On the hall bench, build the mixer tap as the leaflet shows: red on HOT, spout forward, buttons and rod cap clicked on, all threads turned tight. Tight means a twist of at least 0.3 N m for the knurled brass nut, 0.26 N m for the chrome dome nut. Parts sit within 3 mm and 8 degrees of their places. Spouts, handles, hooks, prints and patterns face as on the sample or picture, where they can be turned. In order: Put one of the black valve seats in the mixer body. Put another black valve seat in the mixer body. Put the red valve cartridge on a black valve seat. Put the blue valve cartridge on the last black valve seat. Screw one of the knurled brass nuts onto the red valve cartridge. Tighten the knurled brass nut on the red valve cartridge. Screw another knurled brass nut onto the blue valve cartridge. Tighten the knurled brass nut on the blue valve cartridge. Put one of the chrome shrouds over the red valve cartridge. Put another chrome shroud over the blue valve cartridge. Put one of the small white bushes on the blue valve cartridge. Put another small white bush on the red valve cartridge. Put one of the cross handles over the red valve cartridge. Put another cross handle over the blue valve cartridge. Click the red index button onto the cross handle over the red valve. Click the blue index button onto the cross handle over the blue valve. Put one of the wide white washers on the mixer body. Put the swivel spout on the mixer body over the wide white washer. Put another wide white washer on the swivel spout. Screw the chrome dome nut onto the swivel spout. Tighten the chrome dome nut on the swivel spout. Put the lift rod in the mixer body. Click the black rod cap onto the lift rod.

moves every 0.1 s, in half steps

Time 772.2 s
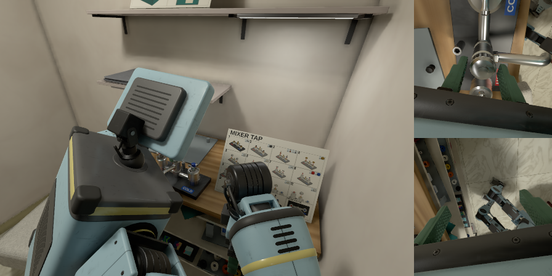C530 R519622326500600500468500405110e528598255 L464642442501600500434501425049e414611496

hold
L500500500500496500500
L500500500500472500500
L500500500500442500500
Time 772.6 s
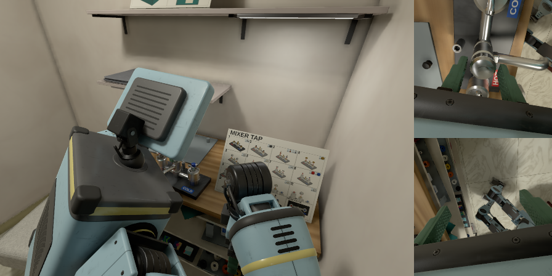C530 R519622326500600500468500405110e528598255 L464642443501600501446501416049e414611496

L500500500500416500500e494482499
L500500500500400500500
L500500500500394500500
L500502500500392500500e494486499
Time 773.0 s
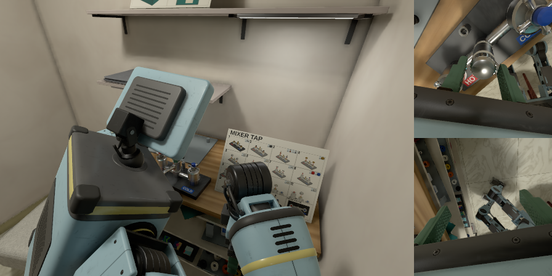C530 R519622326500600500468500405110e528597255 L464642442500600501516501401049e413608496

L500500500500392500500
L500498500499392498500
L500500500499392498500e492486499
L500500500500392500500
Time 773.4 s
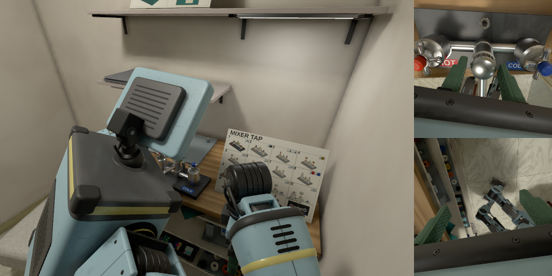C530 R519622326500600500468500405110e528598255 L464642443500600501582501443049e411605496

L500500500500392500500
L502500499500390500500e494484499
L500500500500390500500
L500498500500392500500
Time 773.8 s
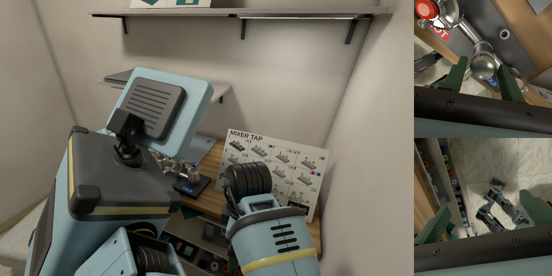C530 R519622326500600500468500405110e528597255 L464642443499600501598500520049e411602495

L500500500499392498500e490484497
L500500500500392500500
L499500498500392500500
L500500500500392500500
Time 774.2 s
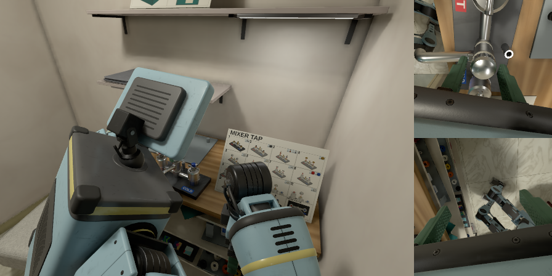C530 R519622326500600500468500405110e528598255 L464642442499600500554500584049e409599495

L500500500500390500500e490486500
L500500500500390500500
L500500500500392500500
L500500500500392500500e492482496
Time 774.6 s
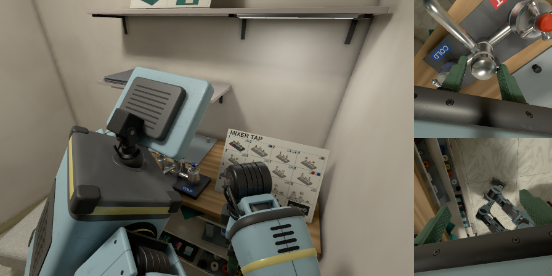C530 R519622326500600500468500405110e528598255 L464642442500600500476500597049e408597495

L500500500500392500500
L500500500500392500500
L500500500500392500500
L500498500500392500500e494482495
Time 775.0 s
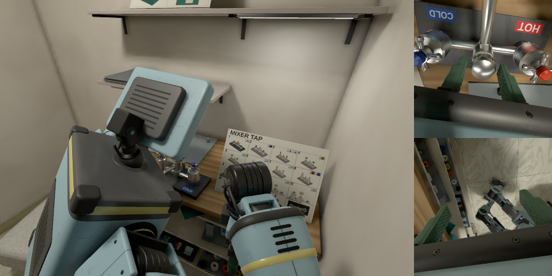C530 R519622326500600500468500405110e528598255 L464642443500600500413500550049e407594494

L499500498500392500500
L500500500500394500500
L502500499500408500500
L502500499500428500500e499488496
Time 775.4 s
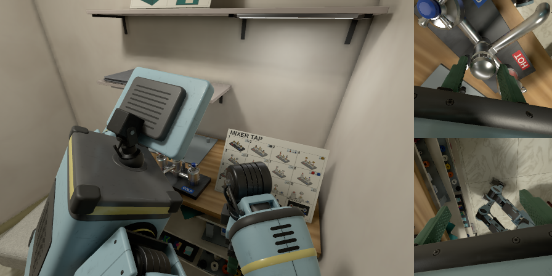C530 R519622326500600500468500405110e528598255 L465642442501600500402501481049e406591493

L500500500500458500500
hold
hold
L500500500500500500483
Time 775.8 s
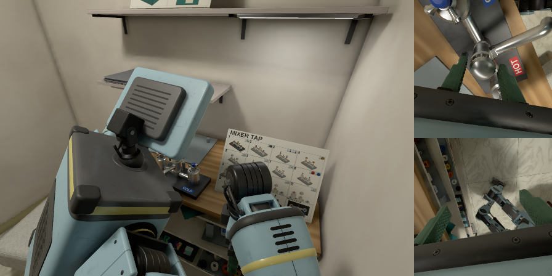C530 R519622326500600500468500405110e528598255 L464641442501600500405501469049e405590493

hold
L500500500
hold
L500500500500504500500
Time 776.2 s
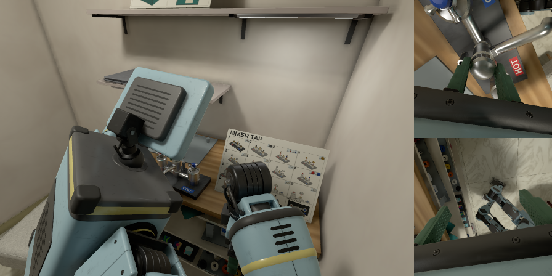C530 R519622326500600500468500405110e528598255 L465641442501600500405501469039e405590493

L500500500500526500492
L500500500500554500500
L500500500500578500500e503504500
L500500500500594500500
